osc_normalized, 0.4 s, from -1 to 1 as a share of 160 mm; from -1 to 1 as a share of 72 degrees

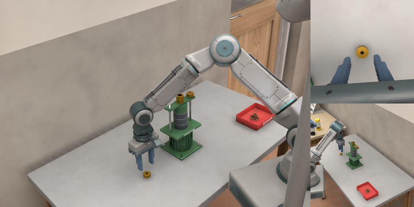R 352 466 844, -1 0 -100, -37 93 0, 44. Camera -646 733 1719, 82 -26 -51, -34 -94 -6

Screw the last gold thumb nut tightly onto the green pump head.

[-0.001, 0.002, -0.066, -0.002, 0.000, 0.105, 0.20]
